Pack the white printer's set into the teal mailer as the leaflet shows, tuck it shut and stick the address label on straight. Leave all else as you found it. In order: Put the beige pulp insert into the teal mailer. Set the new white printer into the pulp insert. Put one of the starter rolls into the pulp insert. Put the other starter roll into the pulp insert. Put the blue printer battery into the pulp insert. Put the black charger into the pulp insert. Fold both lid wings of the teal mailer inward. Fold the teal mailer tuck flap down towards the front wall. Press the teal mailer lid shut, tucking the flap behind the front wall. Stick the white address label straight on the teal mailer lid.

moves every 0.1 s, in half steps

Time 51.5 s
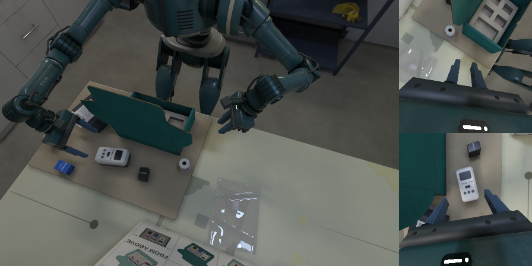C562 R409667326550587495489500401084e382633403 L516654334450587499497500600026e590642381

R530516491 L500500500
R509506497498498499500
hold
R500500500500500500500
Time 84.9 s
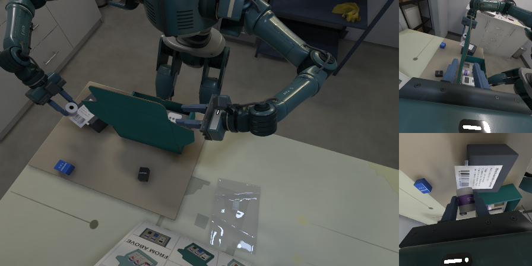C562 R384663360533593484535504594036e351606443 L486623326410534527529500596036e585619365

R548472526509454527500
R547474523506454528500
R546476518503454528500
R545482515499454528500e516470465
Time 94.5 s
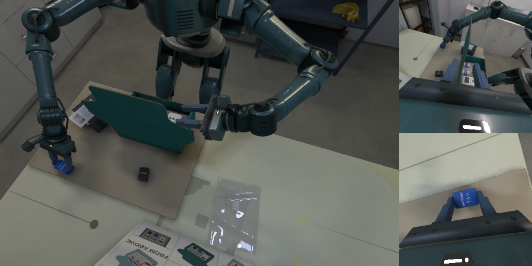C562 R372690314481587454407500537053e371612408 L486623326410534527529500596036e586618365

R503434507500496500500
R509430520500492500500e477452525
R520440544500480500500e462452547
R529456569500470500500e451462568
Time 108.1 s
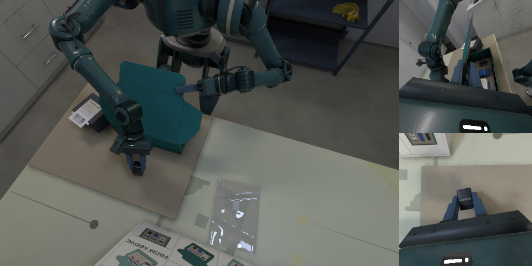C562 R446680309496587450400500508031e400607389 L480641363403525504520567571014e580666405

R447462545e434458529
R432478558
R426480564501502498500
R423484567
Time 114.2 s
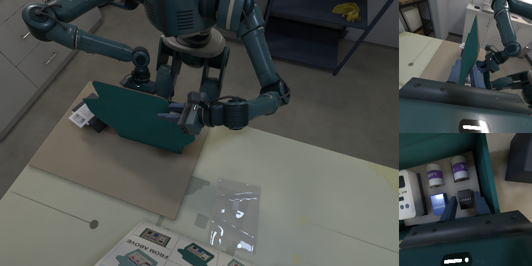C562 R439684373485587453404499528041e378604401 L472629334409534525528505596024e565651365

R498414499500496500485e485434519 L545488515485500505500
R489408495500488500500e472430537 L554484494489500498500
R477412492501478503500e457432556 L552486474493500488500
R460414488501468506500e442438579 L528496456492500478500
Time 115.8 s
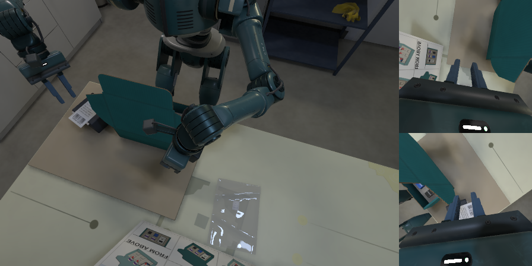C562 R397634348524591465435488425026e355588437 L478634298459591504536512592027e545620345

R432504435500452507500
R441502443500460507500
R454502456501470506500 L500500500
R475500477501484503500
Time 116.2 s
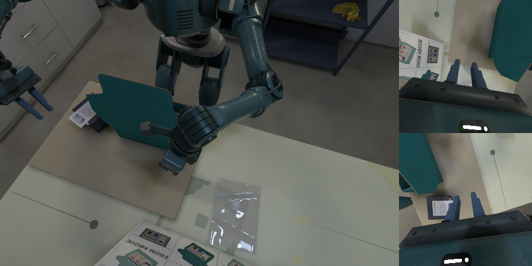C562 R385635335531592475462488408026e360590424 L478635297461592503536512592027e544619345

R491500492499494502500
R498500499
hold
B499500500
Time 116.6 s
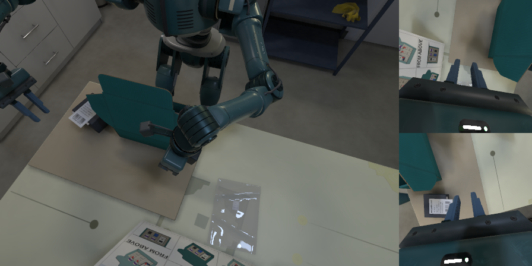C562 R384635334531592476464487407026e361590423 L478635297461592503536513592027e544619345

B491499503
B476498509
B461496515
B451495519
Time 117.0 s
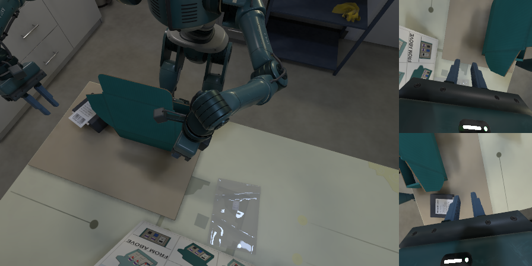C562 R389635340531592476466488407026e364590429 L484635306461592502534512593027e549619355

B447494520
B450494519
B459495516
B474497510
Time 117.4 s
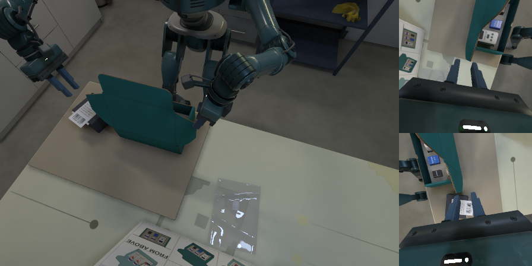C562 R402634358533592478472487405026e371590443 L499634329461592499528513595027e560619380

B490499504
hold
hold
hold
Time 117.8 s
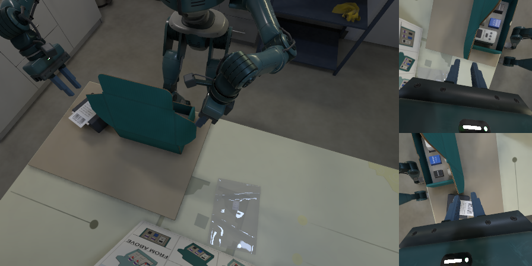C562 R402635358533592478472487405026e371590445 L499635330461592499528512595027e561619383

hold
hold
R502502501 L498502499
R506504513494502506500 L493508503497500501500
R511510524491502511500 L490516505494500498500
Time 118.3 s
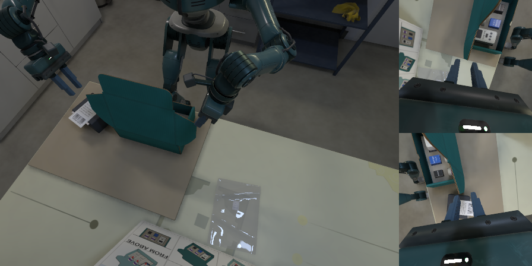C562 R403635359531592476472485405026e370590446 L498635330461592499528513595027e561620383

R518520516493502507500 L483524508489500498500
R522530502495502504500 L478530508488500497500
R523540494 L480536506489500498500
R524542489 L479536503493500500500
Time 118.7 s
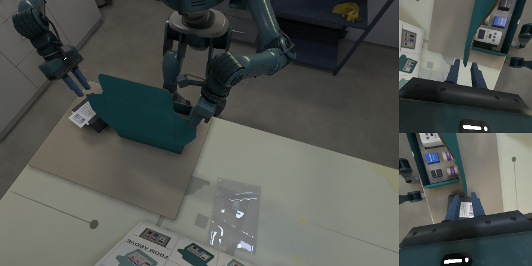C562 R407641361527592472472480406026e369591448 L494642331462592491528520594027e562624384

R520546487 L481538500496500500500
R517548485 L481540497
R513544487 L483538496
R509532489500500500497 L488528497500500500497
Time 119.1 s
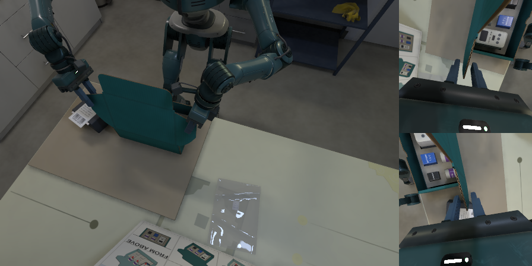C562 R411651358527592473472480406026e371595444 L490650331463592489528522593027e561628385

R506516494 L497516498500500500496
R501506498
R499500502500500500497 L500500500500500500497
hold
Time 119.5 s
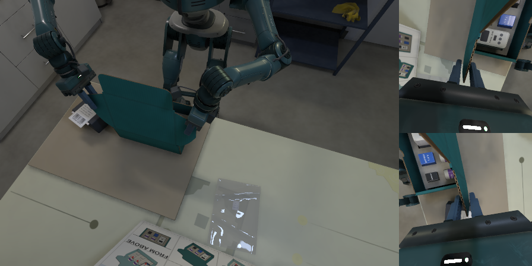C562 R411653357527592473472480406020e371596444 L490652331463592490528522593020e561629385

R500500500500500500497 L500498500500500500497
L500500500
R500500500500500500497 L500500500500500500497
hold
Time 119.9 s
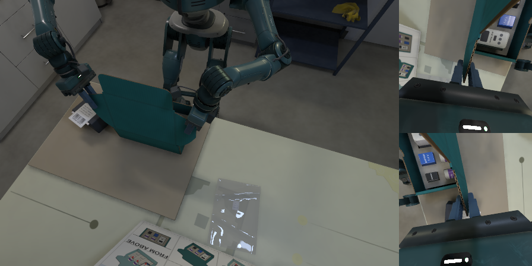C562 R411653357527592473472480406014e371596444 L490652331463592490528522593014e560629385

R500500500500500500497 L500500500500500500497
hold
R500500500500500500497 L500500500500500500497
hold
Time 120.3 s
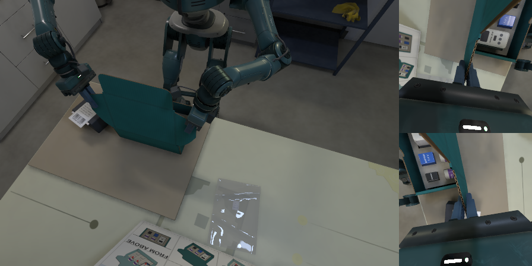C562 R411653357527592473472480406005e371596444 L490652331463592490528522593005e560629385

R500500500500500500497 L500500500500500500497
hold
hold
R501500503501502498500 L500500500502498501500
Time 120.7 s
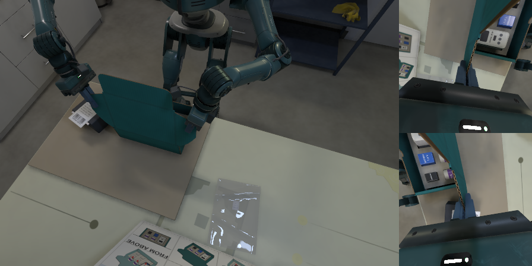C562 R411653357527592472471480406002e371596444 L490652331463592490528522593002e560629385

R502500504503512495500 L499500502505488503500
R504500505504524491508 L498500503507476507508
R507500507504536486500e494492510 L496500507510462511500
R510498506506544483500e494486513 L495498508513454513500
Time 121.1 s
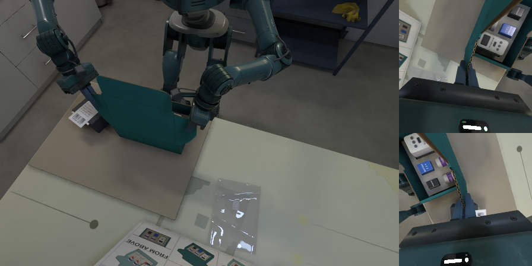C562 R412653358526591468451484414003e370595445 L490652332461591487507516598003e562630386

R511498505506548483500 L492498509513450513500
R512496503504550483500 L490496508514448511500
R515496503503552485500 L487496509511448512500
R517496504503552485500 L487496509510448511500
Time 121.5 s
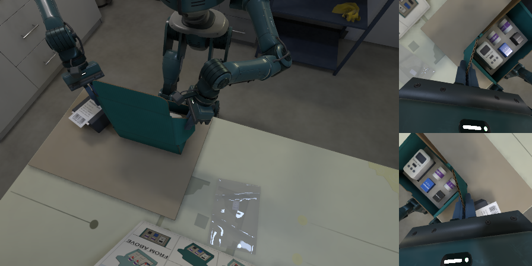C562 R414653359521590462421493439003e369592447 L488652334461590481469507595003e563633387

R518496505500552488500 L487496513506446509500e496518507
R520498506501552491500 L487498513503446507500e492516505
R523498505500552493500 L487498516501446506500e488518504
R523498505499552494500 L487498516501448506500e483514501
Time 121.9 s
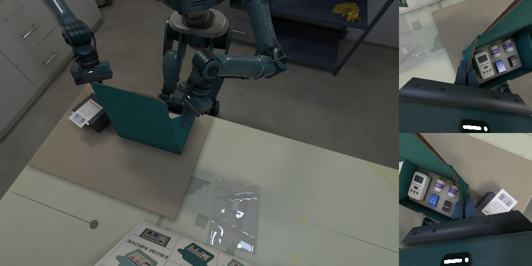C562 R418653360508589456403496475003e371587446 L486652337468589468434503575003e561636388

R524498504499552494500 L486498515500448504500
R524500504499552494500 L484498514500448504500
R525502506499550494500 L485502516497448505500
R525506509496548495500 L487504520494450506500e484494495
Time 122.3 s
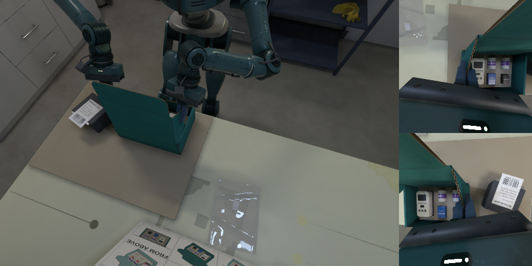C562 R422654361492588453401498514003e377583441 L483652340480588457410501543003e556638387

R524512518491538496500 L493512526491460506500e505488496
R522522529487526499500 L500520533488474507500e519498503
R519532536484514499500 L507530538486486507500e529516514
R516538539483506501508 L509538537484494506500e532526521
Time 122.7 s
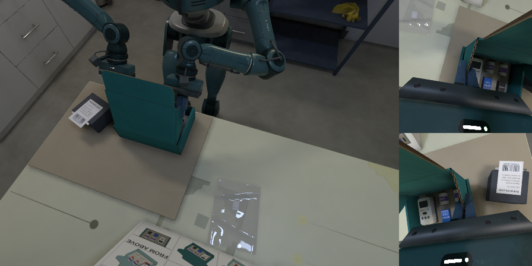C562 R426658367482581445405500531003e380582438 L483656347483581444404499527003e560638388

R513542535482502503500 L510542533484498506500
R513544532483500501500e497526493 L509544530485500505500
R510542525486500500500 L507540526488500504508
R507534519490498501500 L504534519491500503500
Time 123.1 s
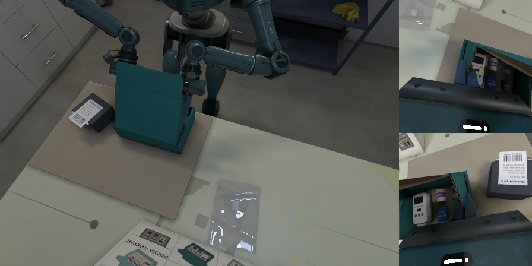C562 R428666374479573435405502532003e379588436 L485664353480573434404497527003e567645394

R503520509496498500500 L502520511
hold
L500504500501500498500
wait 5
R498502496
hold
hold
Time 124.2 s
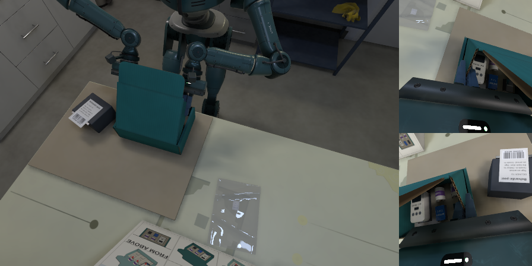C562 R428667374479572434405502531003e379590436 L485666354479572433404498527003e568646395

hold
R499502497498500499513
hold
hold
hold
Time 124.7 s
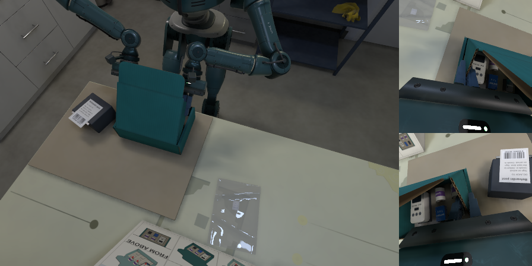C562 R428668374479572433405502532016e379590436 L485666354479572433404498527003e568646395

R500504507501500498530
R505510522
R507516538
R505520548e497510501
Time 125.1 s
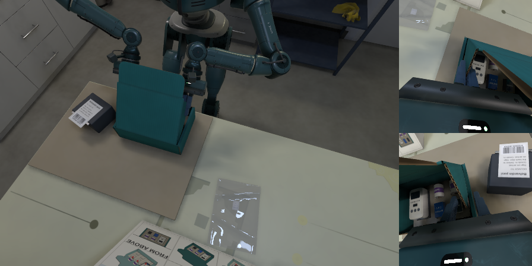C562 R429669378480572434405503532043e378592436 L485666354479572433404498527003e568646395

R485512552
R455496552e449508557
R442482546503502492486e426520593
R453476532507502478500e427526610
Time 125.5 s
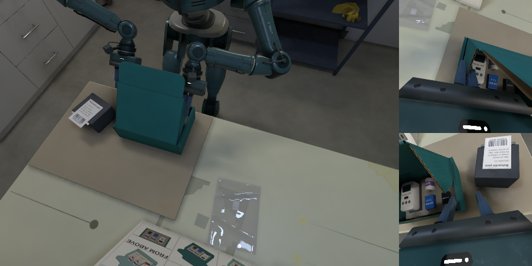C562 R423670388480572434405503532046e369594448 L485666354479572433404498527003e568646395

R475472517512504463500
R497466505516508446500
R509460497517510437500
R512458496519510434500
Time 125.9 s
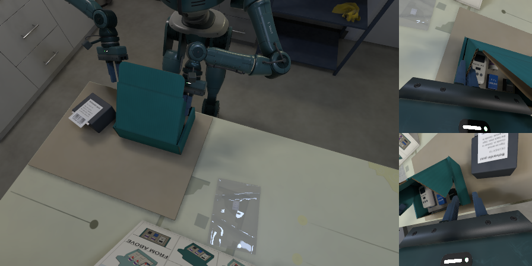C562 R420662392507582443415534539032e359596468 L485666354479572433404498527003e568646395

R512458496519508434500
R513456494519508434500
R512454496519510434500
R512454496519510434500
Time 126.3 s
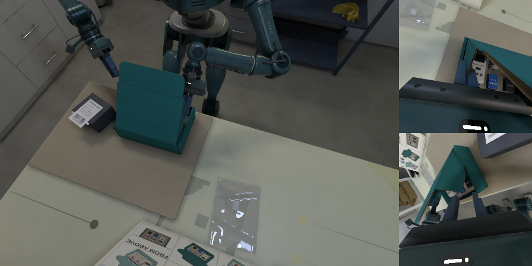C562 R423652391543577453443564552032e357598478 L485666354479572433404498527003e568646395

R510454495519510434500
R509452494519510434500
R508450495519508434500
R508448495519508434500
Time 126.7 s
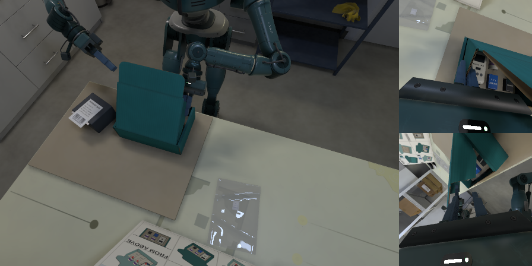C562 R425642389573554458482574565032e356603482 L485666354479572433404498527003e568646395

R510450492517510437500
R513454491516508441500
R520466487514506452500
R531482482509504468500e502506475
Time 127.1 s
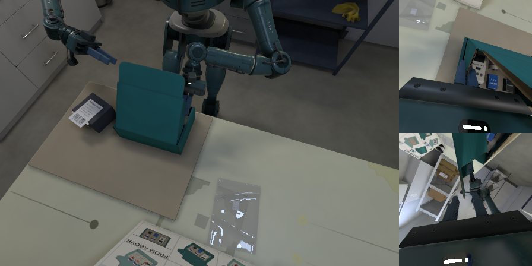C562 R428632387587525458517566574032e356608482 L485666354479572433404498527003e568646395

R544496476505502482500e505502463
R552504474e508504455
R551510476e509508456
R542510479
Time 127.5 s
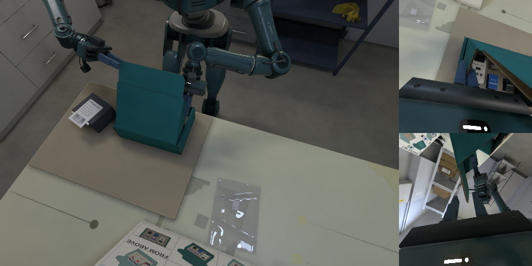C562 R438632382589518458522562575032e357609473 L485666354479572433404498527003e568646395

R528508487500502500468
R512502493
hold
hold
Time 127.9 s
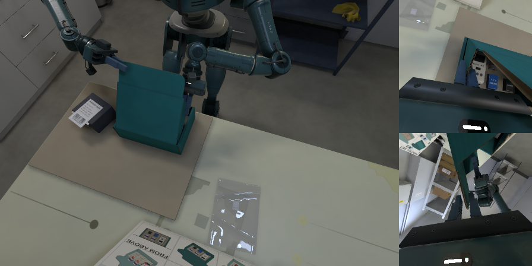C562 R442633380589518457523562575012e358609470 L485666354479572433404498527003e568646395

hold
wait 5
R498498499
hold
hold
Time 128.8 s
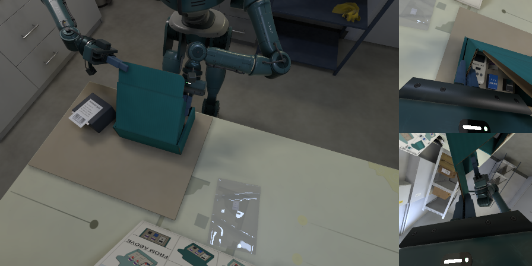C562 R442633380589519458523562575002e358609470 L485666354479572434404498527003e568646395

L500502500500500500513
hold
hold
R499500502500500500500
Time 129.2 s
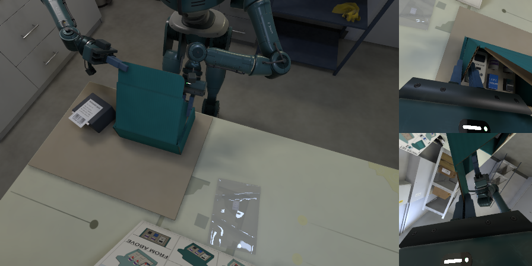C562 R442633380589519458523562575002e358609470 L485666354479572434404498527016e568646395

L503502507500500500530
L507508519
L513516532
L518520542
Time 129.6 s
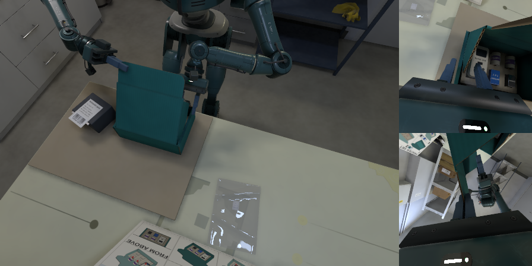C562 R442633380589519458522562575002e358609470 L487668359479572434404497527046e570647397

L536512537
L561498520
R501506506492500502500 L571482505500504496540
R503514514476500508500 L562472500503512492540
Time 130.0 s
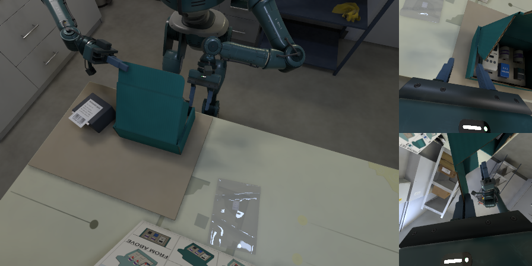C562 R442633381588518457521566572002e358610470 L499667363479572434405499530057e582645402

R505526522460500514500 L544462495504524486540
R506536528446500517500 L524450492507538478500
R506542528437500521500 L511442490508548472500
R505546522435500523500 L506442487510550470500
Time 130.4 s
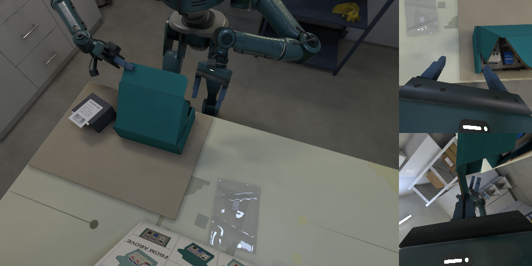C562 R444640387587509451512592538002e357619477 L504656361474579445418512557092e590633401

R504548517433498523500 L505442489510550470500
R501548513433498523500 L505442489510552470500
R502550508435498523500 L495446492510552470500
R501548503435498523500 L481454497508550472500
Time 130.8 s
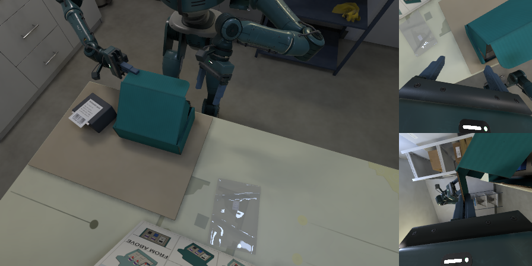C562 R445649390586496449498599489002e360633482 L504643359474588461450522584092e587624396

R500550500435498523500 L459468505508548472500
R500548496435500523500 L439482510508548472500
R498546492435500523500 L419492515507546474500e405472451
R497542486435500523500 L410500518507544474500e402456456
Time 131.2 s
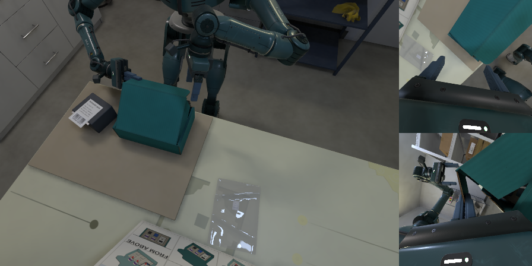C562 R444658389587484454485581443002e367647483 L489640362481595475487523597092e571618386

R498538484443500523500 L403502521507544474500e400442464
R497532486452500519500e525528480 L403502521507546474500e393440474
R499522490468502513500e513510484 L413502517505542477500e401442484
R500512493e507506493 L429502514505534482500e416458494
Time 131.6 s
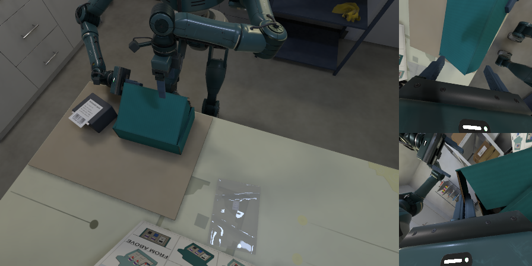C562 R443663387589479459478558422002e372654479 L472640366492598484519518597092e548606380

R500506496 L453500510503522488500
R500504496501502503500 L481500504
hold
hold
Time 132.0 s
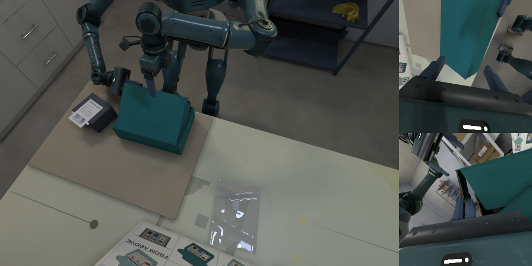C562 R443663387589479460478557421002e373655479 L466640367496599486529515594092e540603380

hold
L498500499
L497504501500500500497
L490518508499500502500
L480536516496500502500
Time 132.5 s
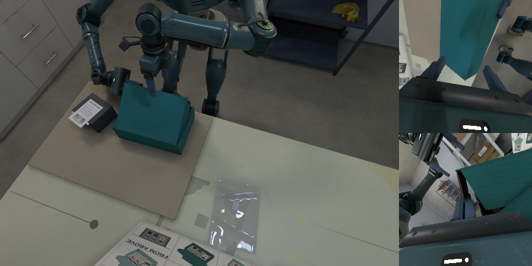C562 R443663387589479460478557421002e373655479 L465642368495599485529516594089e540604380

L471554522494500501500
L469564523493500503500
L477562514494500501500
L489552502
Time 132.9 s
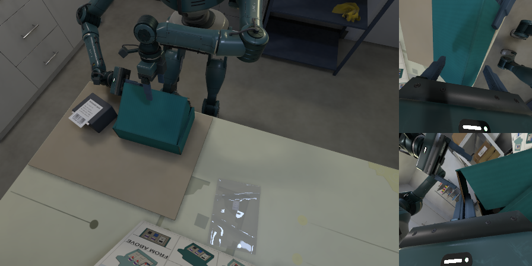C562 R443663387589479460478557421002e373655479 L459654372495598481529520594089e536610380

L493542496
L497532493
L499516494
L501504498
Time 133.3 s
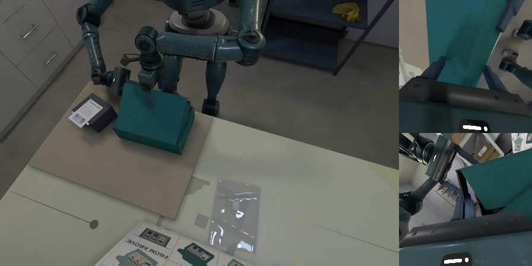C562 R443663387589479460478557421002e373655479 L458661371495598481529520594089e535613380

hold
L500500500500500500476
hold
hold
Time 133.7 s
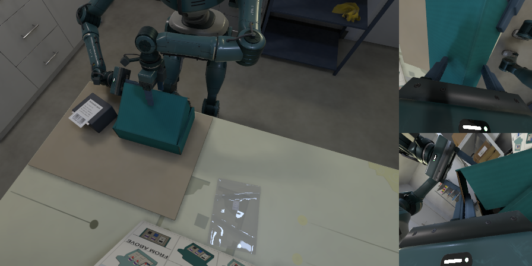C562 R443663387589479460478557421002e373655479 L458661371495598481529520594075e535613380

hold
hold
hold
R502502497503502502510
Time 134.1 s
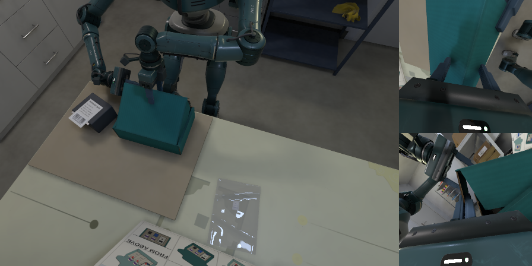C562 R443663387589479460478557421002e373655479 L458661371495598481529520594066e535613380

hold
hold
hold
R497502501
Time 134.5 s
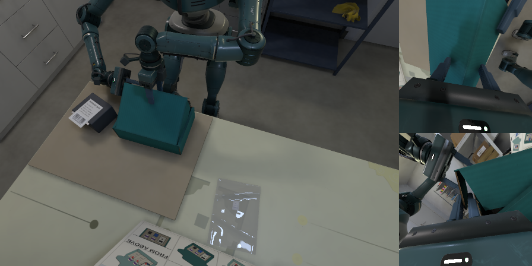C562 R444663387589480459477557422012e373654479 L458661371494598481529520594066e535613380

R486502507
R474504514
R461508520
R449510524
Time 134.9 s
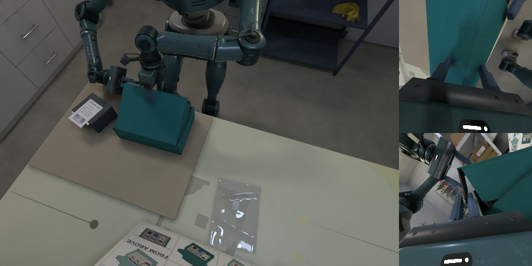C562 R437665390589480458476558422012e371653482 L458661371494598481529520594066e535613380

R441512529
R438512529 L501504498499500502490
R458502518 L500506496491500503490
R483490508 L499508494482500505490
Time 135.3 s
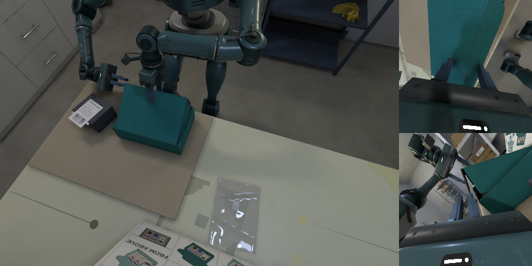C562 R426666395589480458476558422012e368649487 L458661371493597476528525593053e536613380

R494484501 L498510492476500508500
R494484501 L499514490471500508500
R494484501 L500522493470500509500
R494484501 L501528498473500509500
